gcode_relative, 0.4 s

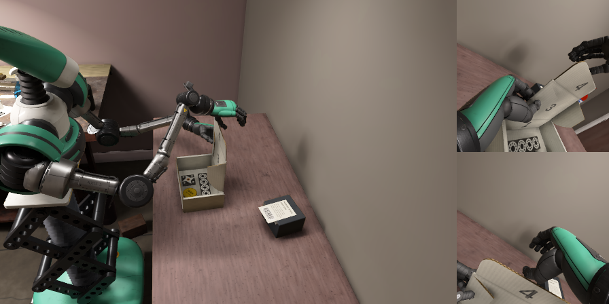R 640 23 1153, 36 15 -92, 92 9 38, 42, tips 15 19 124, 21 76 126, 4 76 125, -13 77 121, -27 78 109. L 581 89 1014, 2 -99 -11, -100 -2 -3, 0, tips 24 -47 120, 19 -61 125, 5 -60 124, -12 -59 122, -28 -60 109. Base. Camera 404 -933 1805, 18 76 -63, 98 -19 6

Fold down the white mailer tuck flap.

T1 G91 G1 X-42.0 Y1.9 Z-11.3 A-0.7 B3.7 C-0.9 S43.1
